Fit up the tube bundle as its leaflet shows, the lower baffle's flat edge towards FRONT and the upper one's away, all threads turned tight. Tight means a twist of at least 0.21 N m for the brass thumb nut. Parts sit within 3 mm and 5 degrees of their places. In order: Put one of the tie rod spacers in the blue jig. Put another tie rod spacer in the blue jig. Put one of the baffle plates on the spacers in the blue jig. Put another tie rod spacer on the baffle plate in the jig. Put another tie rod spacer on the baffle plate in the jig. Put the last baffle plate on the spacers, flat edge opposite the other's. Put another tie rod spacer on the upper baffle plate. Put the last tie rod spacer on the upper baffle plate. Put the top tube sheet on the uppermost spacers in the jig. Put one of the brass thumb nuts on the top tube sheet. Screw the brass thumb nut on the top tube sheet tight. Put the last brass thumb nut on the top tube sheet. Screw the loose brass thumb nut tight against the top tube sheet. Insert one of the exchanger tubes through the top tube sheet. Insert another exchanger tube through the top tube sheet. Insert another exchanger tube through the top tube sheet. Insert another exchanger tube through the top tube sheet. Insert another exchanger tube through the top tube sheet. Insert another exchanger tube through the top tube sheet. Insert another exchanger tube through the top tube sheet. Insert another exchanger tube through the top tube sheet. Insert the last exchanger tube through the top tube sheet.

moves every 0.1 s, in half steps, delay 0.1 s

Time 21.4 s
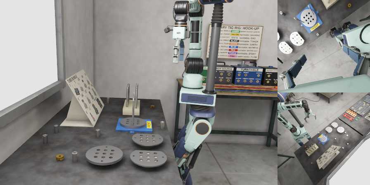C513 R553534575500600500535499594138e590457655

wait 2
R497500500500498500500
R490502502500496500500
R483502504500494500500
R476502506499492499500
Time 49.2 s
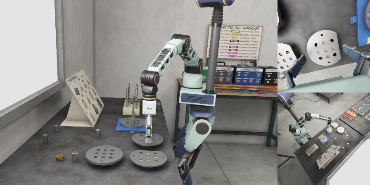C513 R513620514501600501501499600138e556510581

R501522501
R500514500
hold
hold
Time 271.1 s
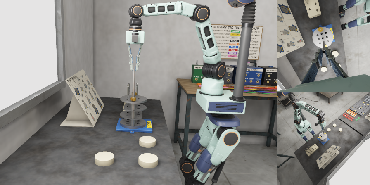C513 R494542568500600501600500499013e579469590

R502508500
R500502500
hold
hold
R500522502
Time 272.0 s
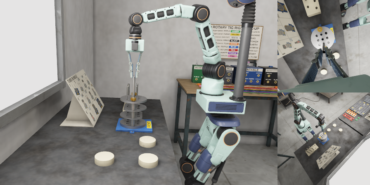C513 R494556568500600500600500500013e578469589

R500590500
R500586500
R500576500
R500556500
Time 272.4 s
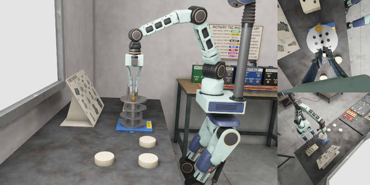C513 R494575568500600500600500500013e574472586

R500536500
R500520500
R500510500
R500504500
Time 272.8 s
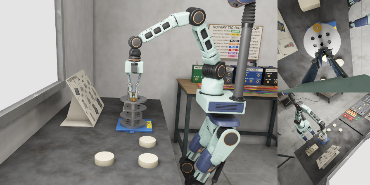C513 R494581568500600500600500500013e573474586

hold
R500500500
hold
R500500500500502500510
R500500500500502500509
R500498500
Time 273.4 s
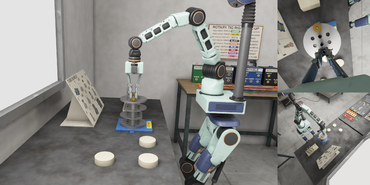C513 R494581568500600500600500499016e573474585

hold
R500496500
R500476502
R499456508500498500500
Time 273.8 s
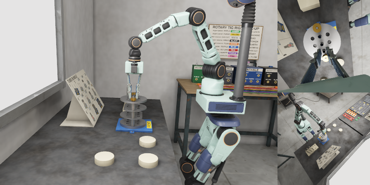C513 R494580569500600500600500499022e573473586

R497458528500492500500
R494474553500484500500
R489490578500476500500
R487498596500472500500
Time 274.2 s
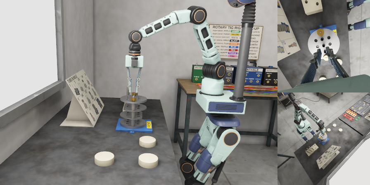C513 R493572577500600500600500508022e575471591

R485504604500472500500
R484504606500470500500
R486504606500470500500
R486502608500470500500
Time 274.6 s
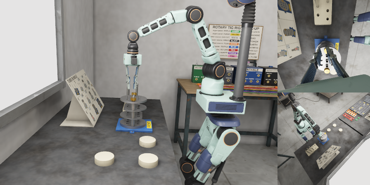C513 R490573599500600500596500530022e572470600

R484502608502470500500
R484504606502470502500
R484504606502468502500
R486504606500468500500
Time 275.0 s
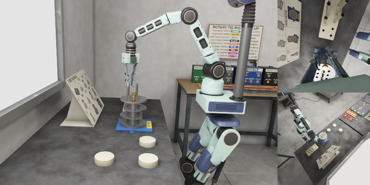C513 R486574623500600500586500550022e567472608

R485502604500470500500
R486504594502474500500
R489506568502482502500
R494508541502488502500
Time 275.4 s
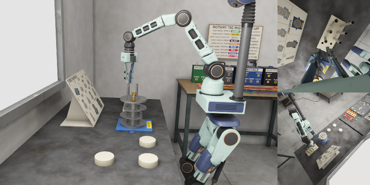C513 R484575644501600500574500567022e562475617

R498508518
R499510506
R500508500500500500500
hold
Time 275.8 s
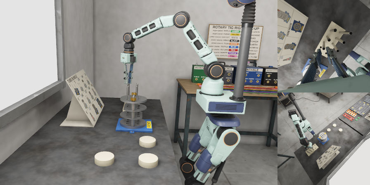C513 R483577648500600500571500570022e561476618

hold
hold
R500514500
R502526502
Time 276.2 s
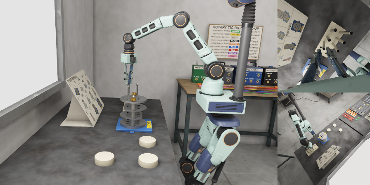C513 R483578648500600500571500570022e561476618

R502528502
R500520500
R500514500
R500508500
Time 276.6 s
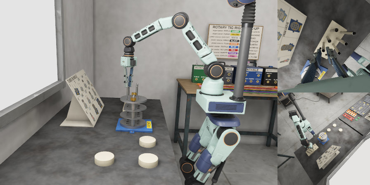C513 R483582648500600500571500570022e559477618

R500504500
hold
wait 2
R500500500500500500478
hold
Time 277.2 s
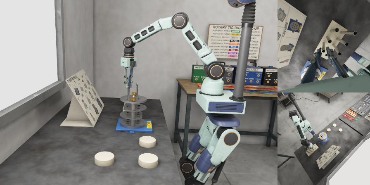C513 R483583648500600500571500570022e559477618

hold
hold
hold
hold
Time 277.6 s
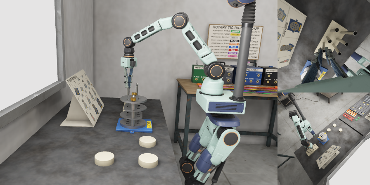C513 R483583648500600500571500570013e559477618

R500486500
R500462500
R500434500
R502410498
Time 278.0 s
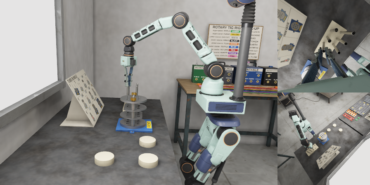C513 R483578648500600500571500570013e562475618

R501402490
R501408474
R503428453500490498500
R503446435500476500500
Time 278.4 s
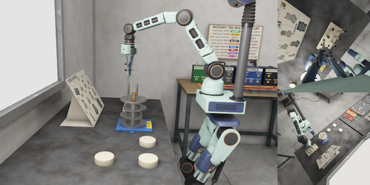C513 R483558644499600500571500571013e567471616

R503458421500468500500
R506462407500466500500
R505464397500468500500
R504464395500468500500
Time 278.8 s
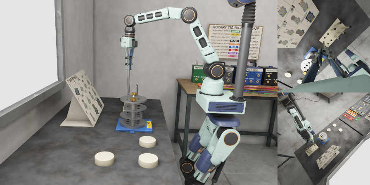C513 R484548626499600501553500585013e573468611

R505464397500468500500
R505466399500468498500
R507464397500468498500
R505464399498468500500
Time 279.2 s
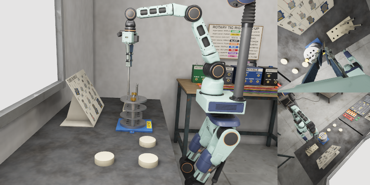C513 R485541603500600501531499595013e574468606

R505466401498468500500
R504468407500470500500
R503482419500474500500
R503506437498480500500
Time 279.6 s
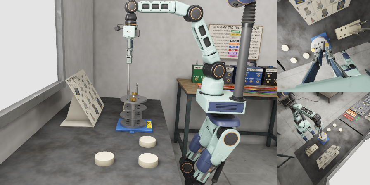C513 R486533582499600501508499600013e573469600

R502524464498488500500
R500530484
R500524496
R500518502
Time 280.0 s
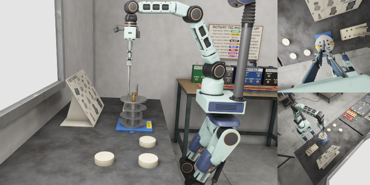C513 R487538575499600501501499600013e572470599

R500510502
R500504500
R500502500
hold
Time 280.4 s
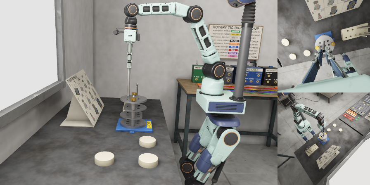C513 R487540575499600500501500600013e573470599

hold
hold
R500502500
R502506502
R502510502
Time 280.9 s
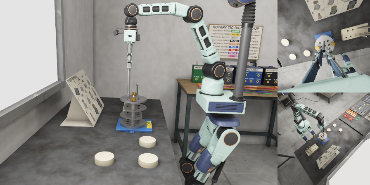C513 R487541575499600500501500600013e573470599

R500510500
R500510500
R500510500
R500506500
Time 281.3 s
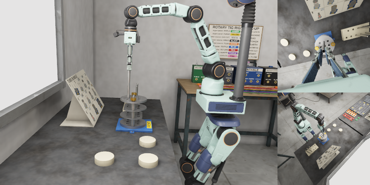C513 R487543575499600500501500600013e573470599

hold
hold
hold
R500522500
R500544500e499502490
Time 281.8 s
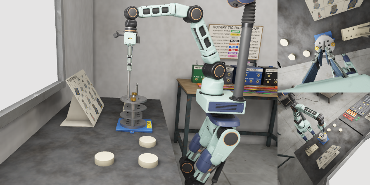C513 R487544575499600500501500600013e573470599

R500566500
R500574500
R500584502
R500590502500498500500
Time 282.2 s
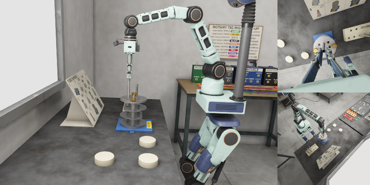C513 R487559575499600500501500600013e571471597

R500586502
R500576502
R500558502
R500538502
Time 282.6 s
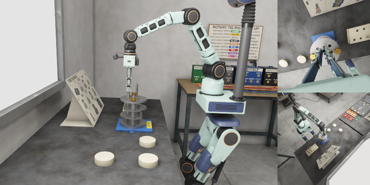C513 R487577576500600500500500600013e567474596

R500520502
R500512502
hold
hold
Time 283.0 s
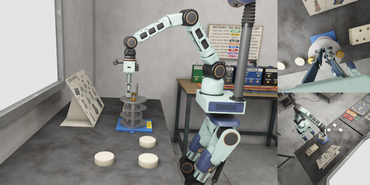C513 R487581575500600500500500600013e566475596

hold
R500500502500502500510
R500498502500502500509
hold
hold
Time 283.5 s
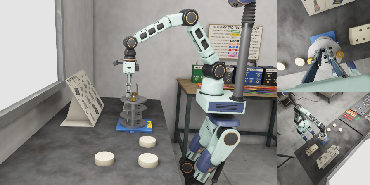C513 R487581576500600500501500600022e566475596

R500488498
R500468502
R504456522
R508464557
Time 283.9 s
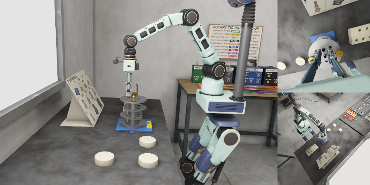C513 R487576576499600500500500600022e568473597

R513478585
R515494599
R515502601
R513504601
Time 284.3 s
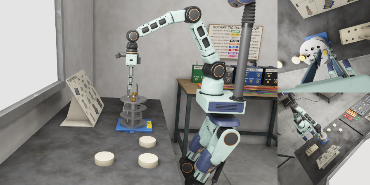C513 R490573595499600500500500600022e573469605

R513504601
R515502603
R515504603
R515504603
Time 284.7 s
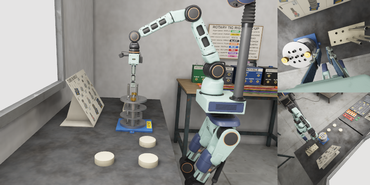C513 R493573617499600500500500600022e574467612

R513502601
R513502601
R515504597
R512504591
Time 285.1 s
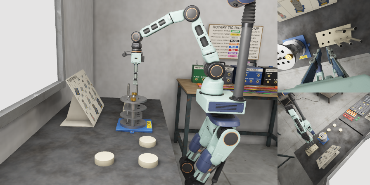C513 R496574639500600500500500600022e574468618

R510504571
R507508545
R505510526502502500500
R501508510
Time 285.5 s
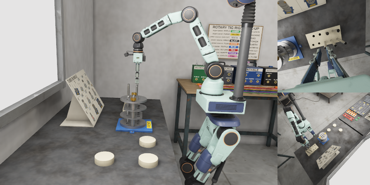C513 R498575653500600500501500600022e573469622

R500506502
hold
hold
hold
